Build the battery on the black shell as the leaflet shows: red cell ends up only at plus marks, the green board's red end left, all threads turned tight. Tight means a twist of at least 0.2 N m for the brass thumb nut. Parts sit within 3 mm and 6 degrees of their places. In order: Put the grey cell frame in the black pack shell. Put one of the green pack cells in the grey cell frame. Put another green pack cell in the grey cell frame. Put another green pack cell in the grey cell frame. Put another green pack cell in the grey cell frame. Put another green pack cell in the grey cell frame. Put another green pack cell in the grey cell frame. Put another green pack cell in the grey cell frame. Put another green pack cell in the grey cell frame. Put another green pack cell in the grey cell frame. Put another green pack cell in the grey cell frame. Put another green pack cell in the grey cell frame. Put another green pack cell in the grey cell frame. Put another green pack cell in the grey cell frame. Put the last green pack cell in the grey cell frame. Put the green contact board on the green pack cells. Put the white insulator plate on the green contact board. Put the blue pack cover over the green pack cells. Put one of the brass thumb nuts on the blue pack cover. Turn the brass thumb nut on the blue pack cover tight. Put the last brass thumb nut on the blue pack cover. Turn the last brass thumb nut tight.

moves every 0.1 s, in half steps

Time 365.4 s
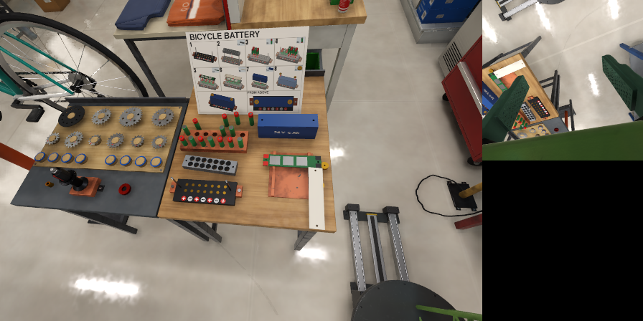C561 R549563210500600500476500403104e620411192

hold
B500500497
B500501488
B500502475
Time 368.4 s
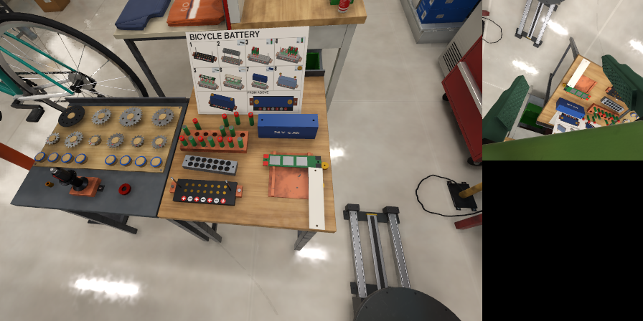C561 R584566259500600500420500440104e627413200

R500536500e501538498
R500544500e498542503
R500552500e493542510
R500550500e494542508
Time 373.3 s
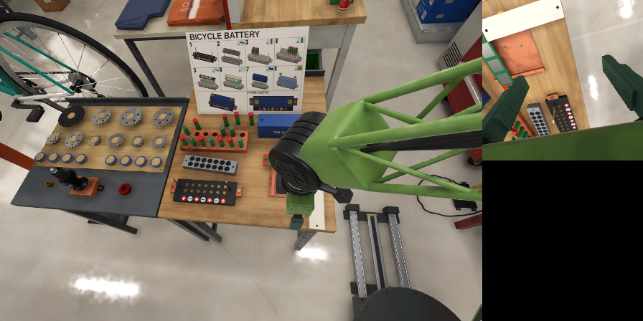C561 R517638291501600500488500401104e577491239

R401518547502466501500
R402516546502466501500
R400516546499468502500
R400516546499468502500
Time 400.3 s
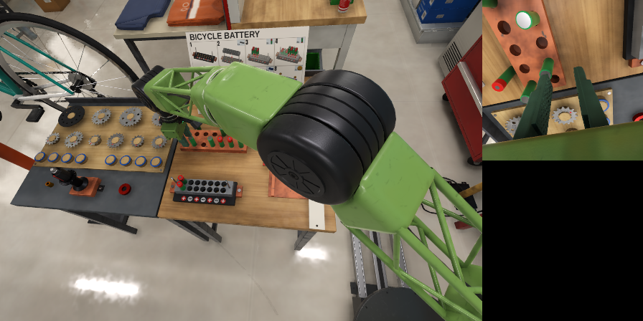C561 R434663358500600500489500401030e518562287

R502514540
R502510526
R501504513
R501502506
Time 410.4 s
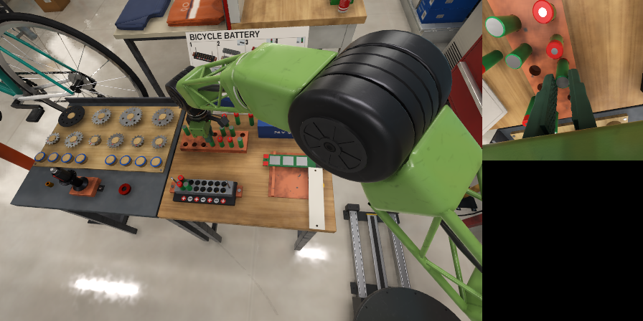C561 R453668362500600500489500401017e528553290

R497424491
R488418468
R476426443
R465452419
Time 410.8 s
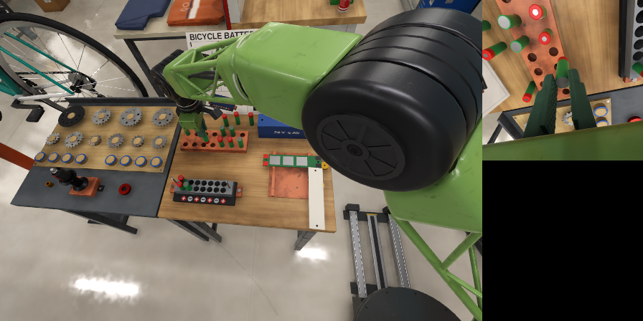C561 R450652355500600501489501401017e530544284

R463474408
R460486401
R460492401
R463512411
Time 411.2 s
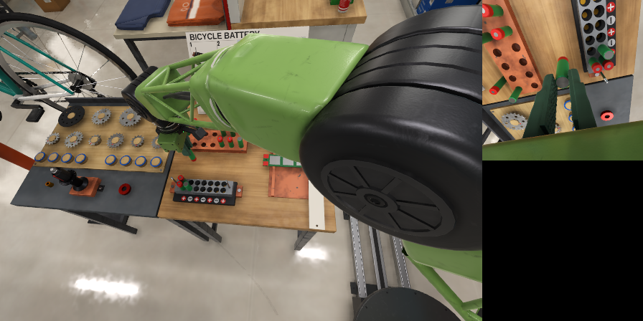C561 R442647334500600501489501401017e526538271

R469536424
R482550452
R490554479
R497542493
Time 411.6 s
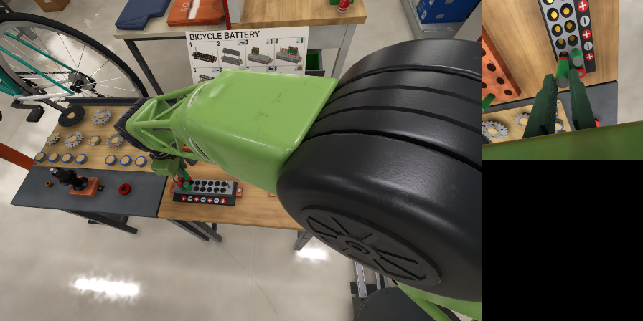C561 R437655323500600501489501401017e522539266

R499526497
R500510500
R499506502
R500502500
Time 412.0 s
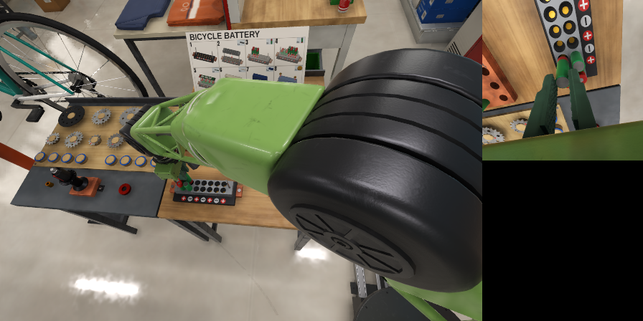C561 R437661323500600500489500401017e521541267

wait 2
R500500500
R500502500
R501504498
R501508498
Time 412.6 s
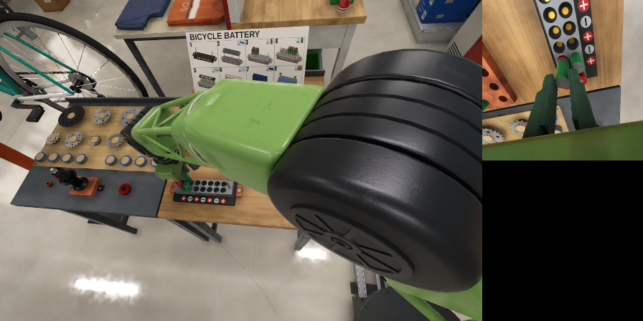C561 R437661323500600500489500401017e521541267

R500510500
R500512500
R500510500
R500510500
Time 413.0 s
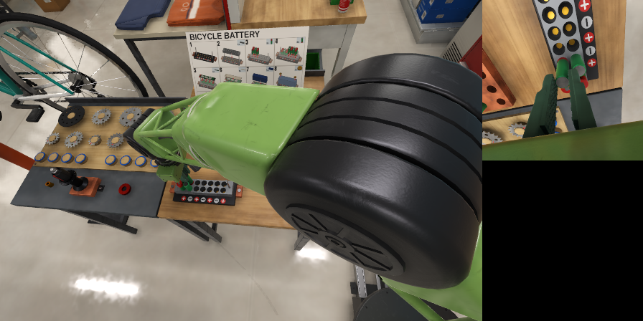C561 R437664323500600500489500401017e520542267

R500512500
R500512500
R500508500
R500506500
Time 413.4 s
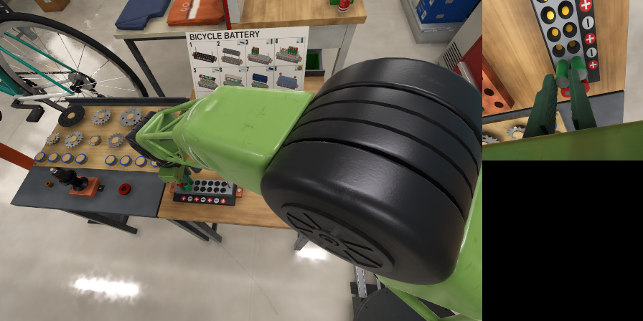C561 R437666323500600500489500401017e519543268

hold
hold
R500500500500500500510
R500500500500500500507
hold
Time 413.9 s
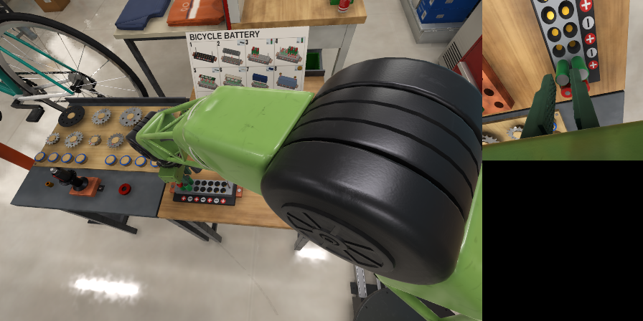C561 R437666323500600500489500401020e519543268

hold
R500502500500500500506
R502494504
R504484508
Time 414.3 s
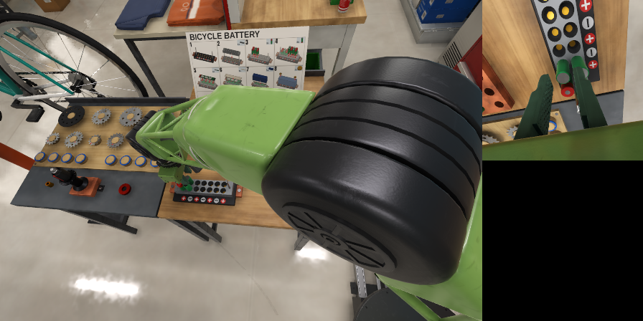C561 R437665323500600500489500401030e520543268

R518482527
R537488556
R552500580
R558506589
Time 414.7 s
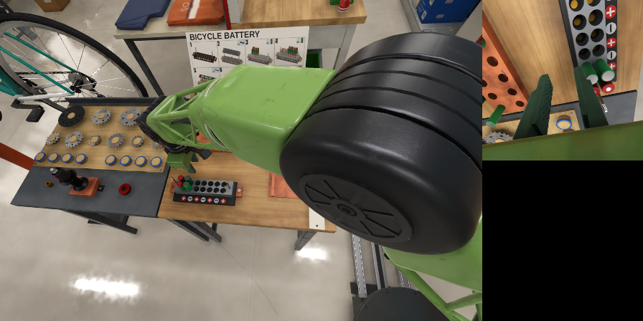C561 R444663334500600500489500401030e524542274

R561506593
R559506592
R552506580
R544506568
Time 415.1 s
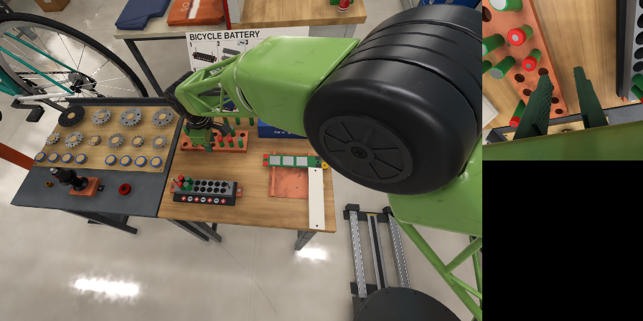C561 R455664351500600500489500401030e531544285

R533504548
R519502529
R510498514
R503500507
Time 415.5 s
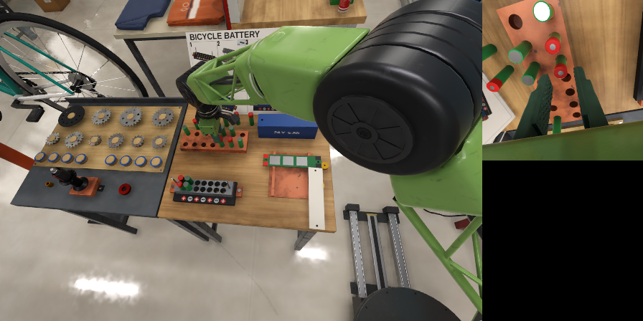C561 R461665360500600500489500401030e534546289

R501502503
hold
hold
hold
R500508500
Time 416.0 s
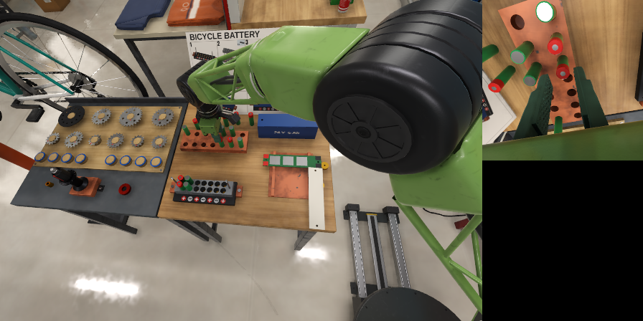C561 R462665361500600500489500401030e534546290

R500516500
R500524500
R500526500
R500524500
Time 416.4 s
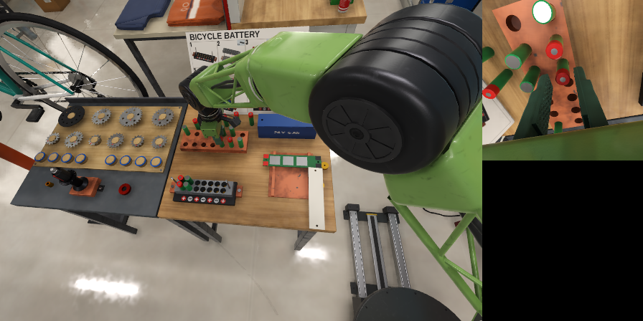C561 R462670361500600500489500401030e533548291

R500518500
R500510500
hold
hold
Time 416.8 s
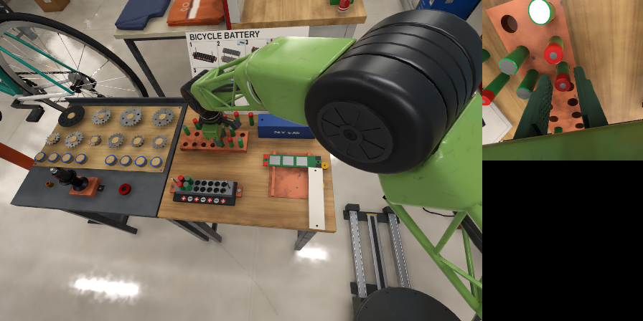C561 R462672361500600500489500401030e532549291

R500500500500500500480
hold
hold
hold
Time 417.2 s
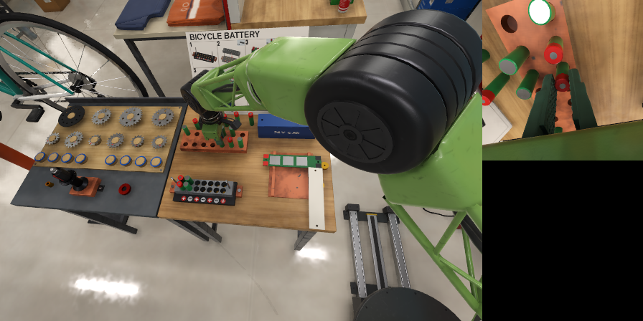C561 R462672361500600500489500401018e532549291

hold
hold
R500496500
R500486500
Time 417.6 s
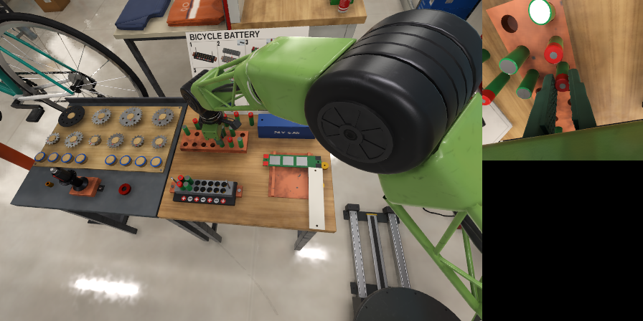C561 R462672361500600500489500401017e532549291

R500472500
R500448500
R498426496
R491416477
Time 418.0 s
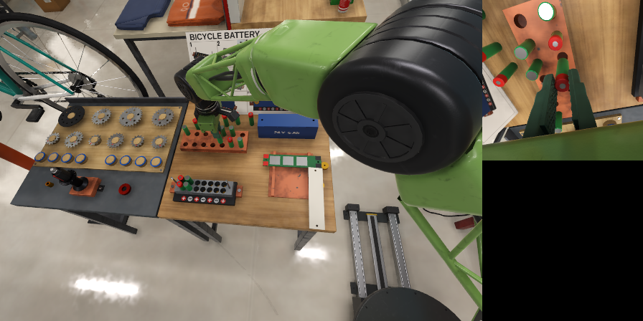C561 R461659360500600500489500401017e535544289

R481426453
R468452428
R461478411
R456490404
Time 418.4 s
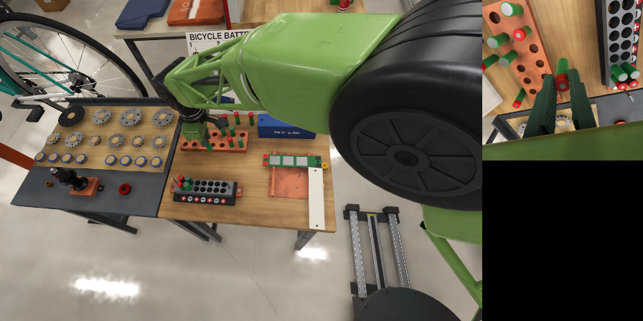C561 R454650344500600501489501401017e534536278

R456490404
R456488404
R458494405
R463514418
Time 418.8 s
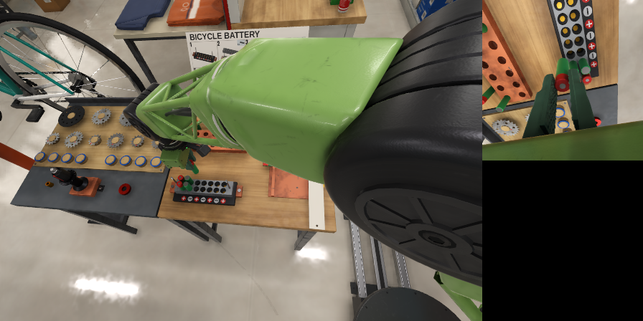C561 R445649323500600501489501401017e529531266

R472540438500500500500
R484558466
R496556488
R500542500
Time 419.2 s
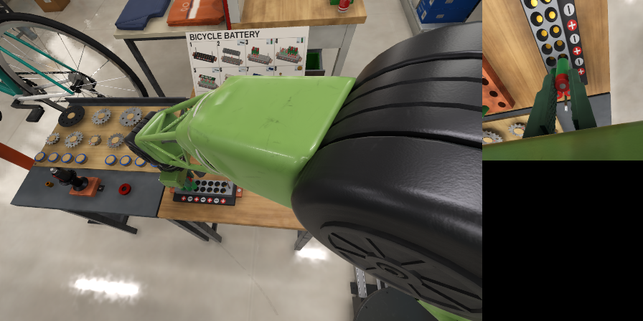C561 R442660317500600501489501401017e524534263

R499524502
R500510500
R500506500
hold
hold
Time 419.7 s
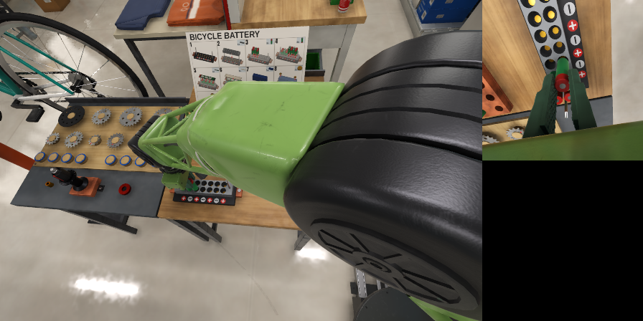C561 R442663317500600501489501401017e523536264

hold
R502502501
R503506499
R501510498
R500510500
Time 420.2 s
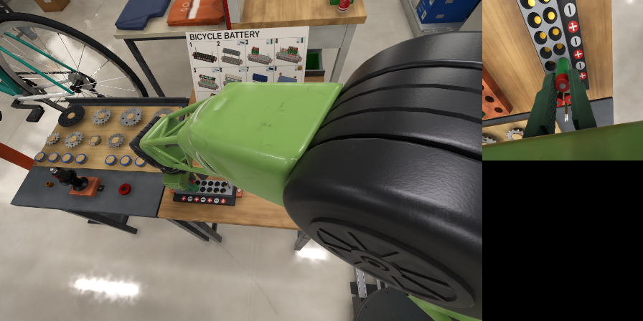C561 R442664317500600501489501401017e523536264

R500512500
R500512500
R500510500
R500510500
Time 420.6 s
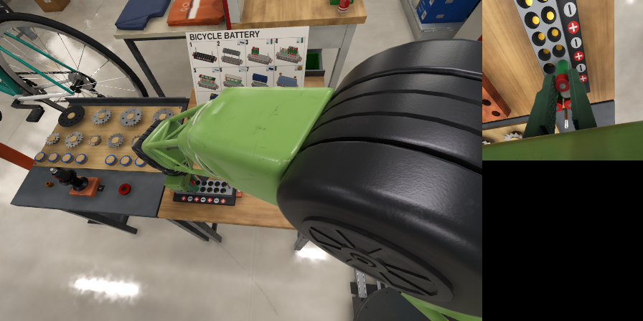C561 R442666317500600501489501401017e522538264

R500510500
R500512500
R500510500
R500510500
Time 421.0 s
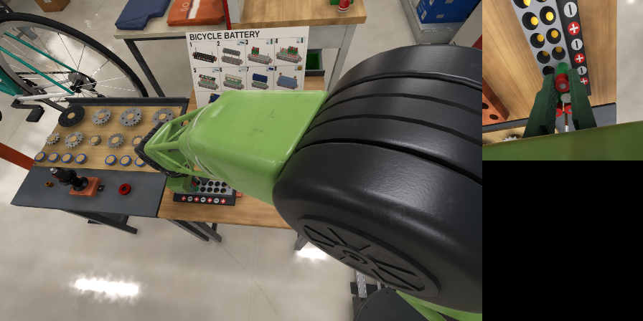C561 R442669317500600501489501401017e521539265

R500510500
hold
R500502500
R500500500
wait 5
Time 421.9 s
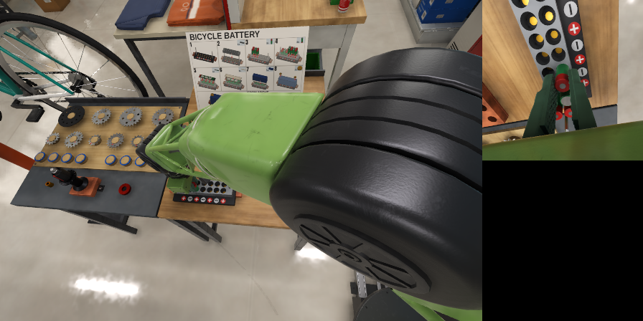C561 R442670317500600501489501401017e521539265

R500500500500500500510
R500500500500500500509
hold
hold
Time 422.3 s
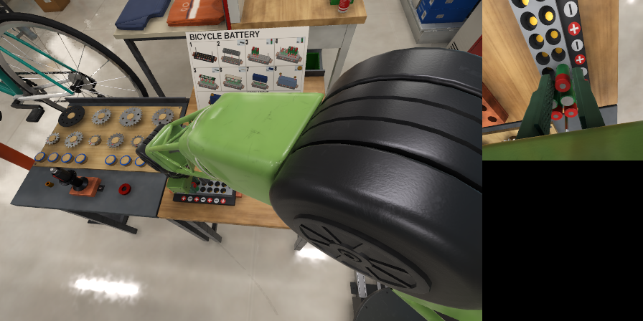C561 R442670317500600501489501401026e521539265

R500496500
R500488500
R501472503
R506450509
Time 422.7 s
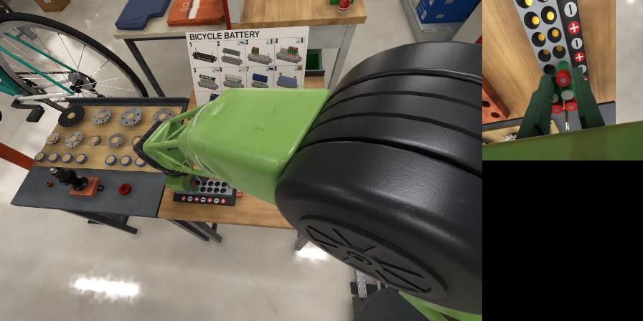C561 R442666317500600501489501401026e522538265

R516440523500500500504
R533454548
R546482572
R554502581
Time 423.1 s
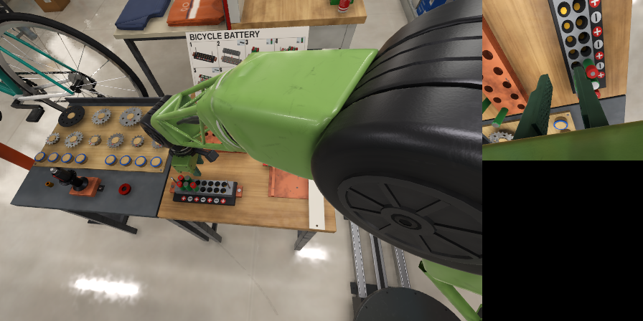C561 R450658329500600500489500401030e528534268

R554512581
R553520583
R556520583
R552520578500500500500
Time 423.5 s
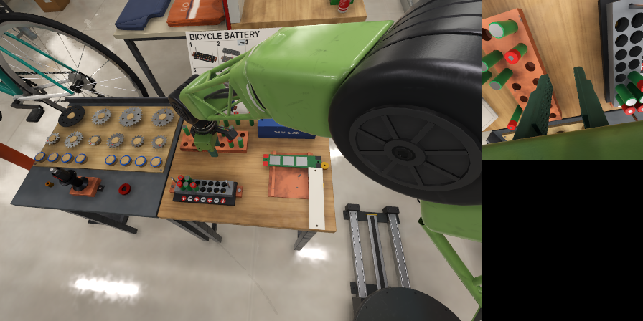C561 R460661344500600500489500401030e534537279

R547518570
R538514559
R531508544
R517506528
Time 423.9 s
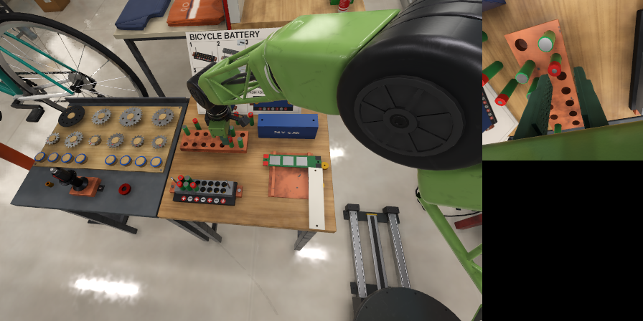C561 R469664357500600500489500401030e538540288

R511504517
R504502508
R503502502
hold
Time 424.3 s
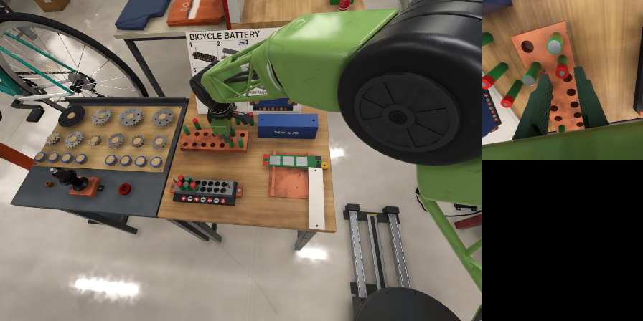C561 R470665359500600500489500401030e539541289

R500500500
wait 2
R500506500
R500512500
R499518502
